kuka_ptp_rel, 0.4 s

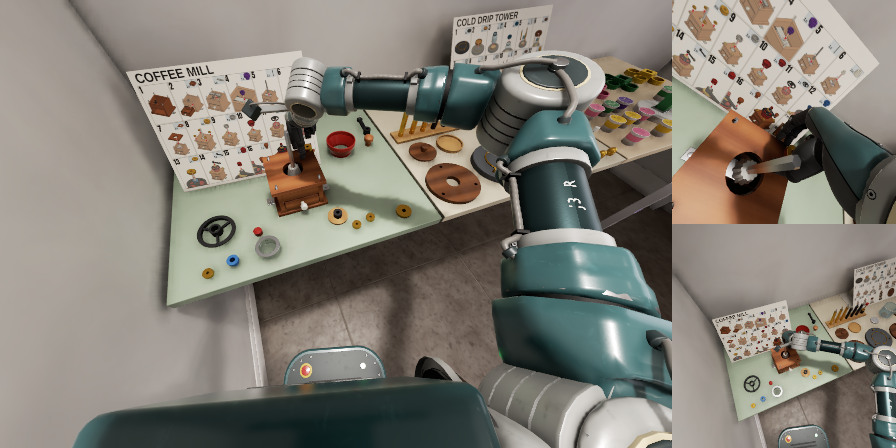R joints 99 21 -101 90 67 -62 62, 621 58 120, -1 0 -100, 97 26 -1, 29, tips 15 24 124, 24 69 125, 6 69 125, -10 40 66, -21 39 59. Torso joints 566. Base. Camera 124 -5 514, 54 -4 -84, -7 -100 0

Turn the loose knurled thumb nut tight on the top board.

PTP_REL {A1 -0.33, A2 0.75, A3 -0.25, A4 -4.83, A5 2.38, A6 2.40, A7 -5.72}
GRIP(28.7)
SET_base({forward 0.1, left 0.0, turn_left -0.07})
